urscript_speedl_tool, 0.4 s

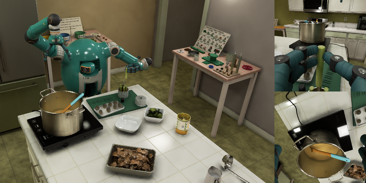R -462 692 1582, 3 99 -11, 96 0 28, 126, tips 0 -75 146, 12 74 147, -12 74 147. L -23 886 1875, -68 -1 -73, -73 0 68, 6, tips 0 12 145, 12 -11 146, -12 -11 147. Base. Camera 1115, 3 50 87, 100 -6 0

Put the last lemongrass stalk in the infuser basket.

speedl(in_tool([0.000, 0.000, 0.000, 0.00, 0.00, 0.00]), a=5) # right
rq_move(0) # right
set_thumb([0.000, 0.000, 0.000]) # right
set_index([0.000, 0.000, 0.000]) # right
set_middle([0.000, 0.000, 0.000]) # right
speedl(in_tool([-0.100, -0.002, 0.005, 0.00, -0.04, -0.01]), a=5) # left
rq_move(255) # left
set_thumb([0.000, 0.000, 0.000]) # left
set_index([0.000, 0.000, 0.000]) # left
set_middle([0.000, 0.000, 0.000]) # left
set_base([0.000, 0.000, 0.000])
